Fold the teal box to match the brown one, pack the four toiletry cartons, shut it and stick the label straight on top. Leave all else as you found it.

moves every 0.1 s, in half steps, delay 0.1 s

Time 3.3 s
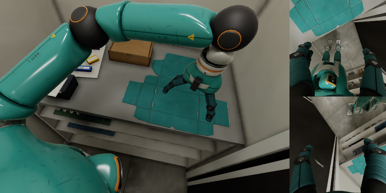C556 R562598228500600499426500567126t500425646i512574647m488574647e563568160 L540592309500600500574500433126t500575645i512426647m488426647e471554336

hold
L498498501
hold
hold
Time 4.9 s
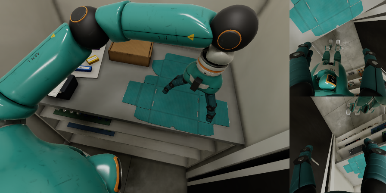C556 R565600230497600505418494557126t500425646i512574647m488574647e563571159 L539592310500600500574500433126t500575645i512426647m488426647e472554335

R525512514513476501500e506522498
R525518516513474501500e509528501
R527518520513470501500e512530504
R526522524515468501500e514532510
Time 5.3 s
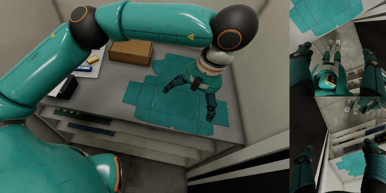C556 R570604234493599514409488539126t500425646i512574647m488574647e565576158 L539592310500600500574500433126t500575645i512426647m488426647e472554335

R526524529517466500500e514534508
R525526533516462498500e517536511
R526528539518460495500e520538520 Le498500501
R524530546518456495500e520538524
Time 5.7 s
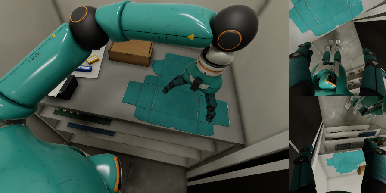C556 R576609241488596524402485510126t500425646i512574647m488574647e568584161 L539592309500600500574500433126t500575645i512426647m488426647e472554335

R521530550517454494500e522534530
R519532557518452491500e524536536
R515530563519450488500e524530540
R510534565517446487500e524528546
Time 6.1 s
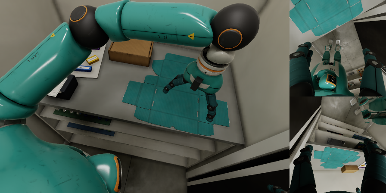C556 R580616253482593532404491473126t500425646i512574647m488574647e573591167 L539592309500600500574499433126t500575645i512426647m488426647e472554335

R506528571518444485500e524520551
R502530574515446484500e523514553
R497532576514444482500e522510558
R493524578513442478500e521502561
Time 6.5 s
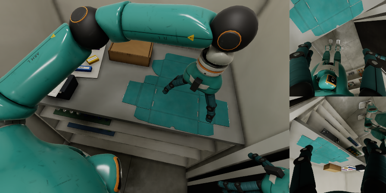C556 R580623270478591535424506435126t500425646i512574647m488574647e578596179 L539592310500600500574500433126t500575645i512426647m488426647e472554335

R490526574512442476500e519498566
R489522573512442476500e515492563
R487518571510444475500e513484561
R485520568507444474500e511482562
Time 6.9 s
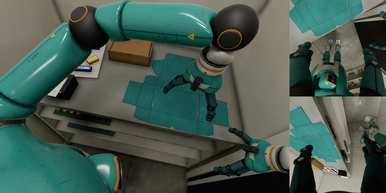C556 R578628286479592533463524410126t500425646i512574647m488574647e583596193 L539592310500600500574500433126t500575645i512426647m488426647e472554335

R486514563506446472500e508476559
R486512559504446471500e504472556
R488510554504448471500e502470555
R491508550503452473500e498470550
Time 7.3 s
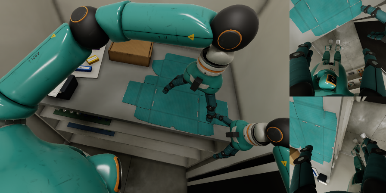C556 R575631300485595529509530405126t500425646i512574647m488574647e584591208 L539592310500600500574500433126t500575645i512426647m488426647e472554335

R493506543500456472500e496468546
R495502538500458472500e495466543
R498504533499460475500e493470539
R501498530498464477500e491470533
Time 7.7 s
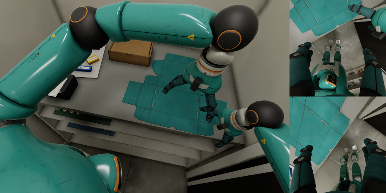C556 R573633309496596526546525415126t500425646i512574647m488574647e584584218 L539592310500600500574500433126t500575645i512426647m488426647e472554335

R503498525498470479500e492472529
R503500520497474482500e494476524
R505498518496478484500e493478522
R505496513497482486500e493482515
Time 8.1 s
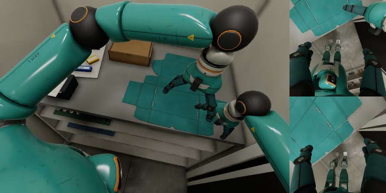C556 R574633315504597524568515428126t500425646i512574647m488574647e582578225 L539592310500600500574500433126t500575645i512426647m488426647e472554335

R502496510499486487500e494484511
R500500506499490492500e497490508
R501500504
hold
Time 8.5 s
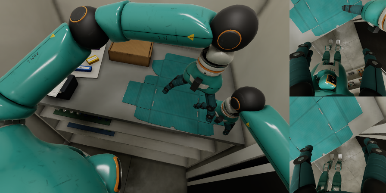C556 R575632317510597524575509435126t500425646i512574647m488574647e580574228 L539592310500600500574500433126t500575645i512426647m488426647e472554335

R500498500500500500500
hold
hold
hold
hold
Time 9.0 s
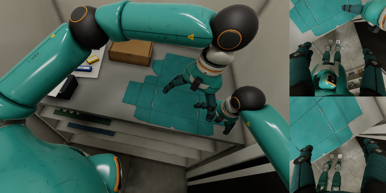C556 R575632317510597524575509435126t500425646i512574647m488574647e580574228 L539592310500600500574500433126t500575645i512426647m488426647e472554335

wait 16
R518496536507488495500t500504500i500496500m500496500 L490522536503494497500t500496500i500504500m500504500
R538492571514478491500t500512500i500488500m500488500 L482546571506486493500t500488500i500512500m500512500
R544494586517474489500 L478556588506484493500t500488500i500512500m500512500
R541496585517474489500t500510499i500489499m500489499 L477552586506484493500t500490500i500511500m500511500
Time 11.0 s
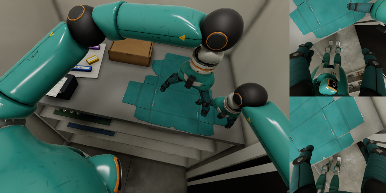C556 R579631324510595530581509442122t500430646i512569647m488569647e580576232 L537597317503600502578499437122t500570646i512431647m488431647e468556341

R544502582517474489500t500507499i500490499m500490499 L478550583508484493500t500493500i500511500m500511500
R544510582520474490500t500506500i500489500m500489500 L477552581509484495500t500494500i500511500m500511500
R544520582520474490500t500506500i500488500m500488500 L478554583509484495500t500494500i500511500m500511500
R541528581517474489500t500506500i500494500m500494500 L480552583508484493500t500494500i500509500m500509500
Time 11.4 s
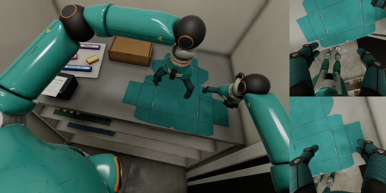C556 R588631344509589544591510461096t500441645i512555646m488555646e577581243 L532608336507599508585498447096t500559646i512445647m488445647e458562352

R539530575517476489500t500508500i500495500m500495500 L478552583506484493500t500493500i500504500m500504500
R533526564515480490500t500508500i500497500m500497500 L478550583506486493500t500492500i500503500m500503500
R523520543511486494500t500500501i500496500m500496500 L480552583508486493500t500501500i500502500m500502500
R512512519505494496500t500510500i500487499m500487499 L479552581508484493500t500491500i500512499m500512499
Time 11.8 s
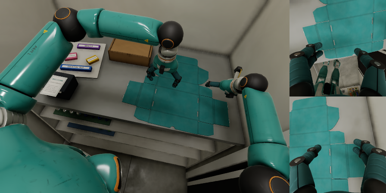C556 R596637361505582556598508479081t500449646i512547646m488547646e570590256 L528620355511598514590496458081t500551646i512453647m488453647e448569360

R505504507t500503500i500499500m500499500 L477552581508484493500t500497500i500501500m500501500
R501502502502500499500t500505499i500498500m500498500 L479552581508484493500t500495500i500502500m500502500
Rt500499500i500506501m500506501 L481548578508484493500t500500499i500495500m500495500
Rt500499500 L483542568507488495500
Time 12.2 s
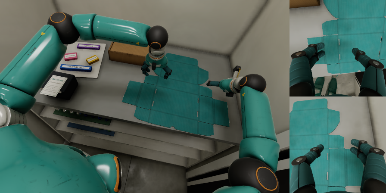C556 R598638363505581559598507482070t500454646i512542646m488542646e567592259 L523631373514597522595493469072t500546646i512458647m488458647e440575364

Ri500503500m500503500 L487528545505492496500
L495514521
L498504507502498499500
hold
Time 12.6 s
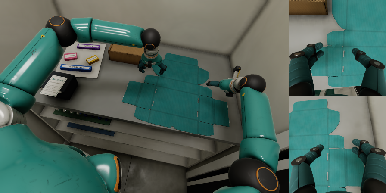C556 R598638364505581559598507482074t500454646i512545647m488545647e567592259 L521638384515595526596491475074t500546645i512455647m488455647e437579366

hold
hold
R499530509506500498500 L498528507
R496560519514500497500 L496558517
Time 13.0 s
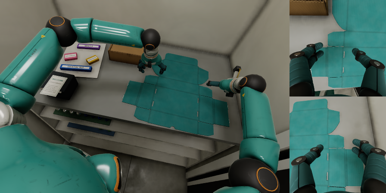C556 R598639364505580559598507482074t500454646i512545647m488545647e567592259 L520639385515595526596491475075t500546645i512455647m488455646e437579366

R496576523516498496500 L495574521502500499500
R497568520516498496500 L497566520
R498558511 L495556510e503520501
R499548503 L497548503
